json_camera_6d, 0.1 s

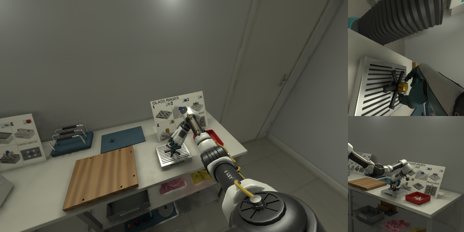R -3 190 803, -48 60 64, -32 56 -76, 23, tips 15 20 124, 15 73 125, 6 43 74, -10 40 66, -21 39 59. Base. Head -36 36. Camera 705, 0 -81 -59
{"arm": {"position": [-0.003, 0.190, 0.803], "rotation": [0.819, 0.568, 0.076, -0.319, 0.563, -0.763], "gripper": 0.023, "thumb": [0.015, 0.020, 0.124], "index": [0.015, 0.073, 0.125], "middle": [0.006, 0.043, 0.074], "ring": [-0.010, 0.040, 0.066], "little": [-0.021, 0.039, 0.059]}, "base": [0.000, 0.000, 0.000], "head": [-0.622, 0.627]}

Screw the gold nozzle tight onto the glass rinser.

{"arm": {"position": [-0.003, 0.190, 0.803], "rotation": [0.822, 0.566, 0.067, -0.324, 0.561, -0.761], "gripper": 0.021, "thumb": [0.015, 0.023, 0.124], "index": [0.015, 0.070, 0.125], "middle": [0.006, 0.043, 0.073], "ring": [-0.010, 0.040, 0.066], "little": [-0.021, 0.039, 0.059]}, "base": [0.000, 0.000, 0.000], "head": [-0.620, 0.626]}
